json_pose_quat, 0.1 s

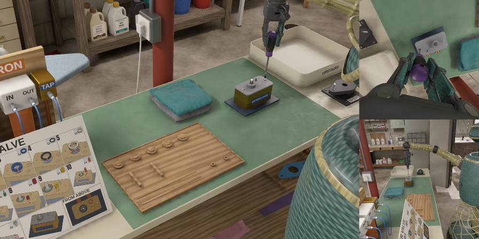R 725 -441 262, 3 -3 -100, 64 77 -1, 31. Base. Camera -243 816 1043, 61 -52 -60, -63 -77 3
{"arm": {"position": [0.725, -0.441, 0.262], "rotation": [0.018, 0.339, 0.941, -0.012], "gripper": 0.031}, "base": [0.000, 0.000, 0.000]}

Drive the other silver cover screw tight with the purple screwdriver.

{"arm": {"position": [0.725, -0.440, 0.257], "gripper": 0.022}}
